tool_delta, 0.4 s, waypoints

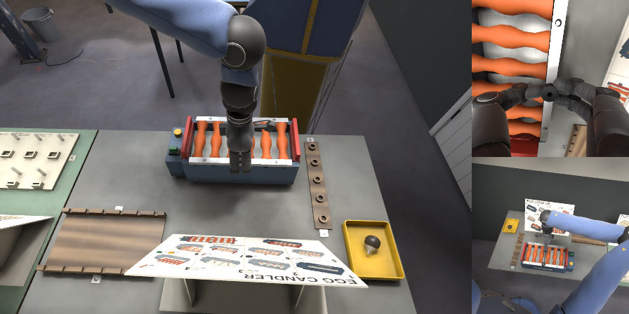R 0 620 406, 0 100 0, 1 0 -100, 16, tips 0 -24 158, 15 14 160, -15 15 160. Base. Camera 1570, -2 83 56, 100 2 0

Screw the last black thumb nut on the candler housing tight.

R499501500500500500499t500500499i500500499m500501500 B500500500
